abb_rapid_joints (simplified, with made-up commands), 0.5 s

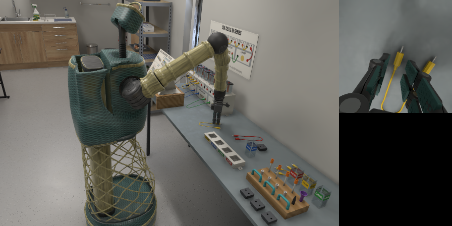R joints 126 8 23 106 -49 -32 82, 716 -90 33, 3 0 -100, -51 -86 -1, 32. Torso joints 628. Base. Camera -293 -1486 957, 36 81 -46, 92 -38 5
MoveAbsJ [126.3,8.5,22.7,105.8,-49.0,-31.8,81.9], v10, fine, tool0;
g_MoveTo 32.4;
Set_torso [628.4];
Set_base [0.0,0.0,0.0];

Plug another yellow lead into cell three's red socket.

MoveAbsJ [124.9,7.6,22.0,105.3,-48.9,-30.6,82.3], v40, fine, tool0;
g_MoveTo 0.0;
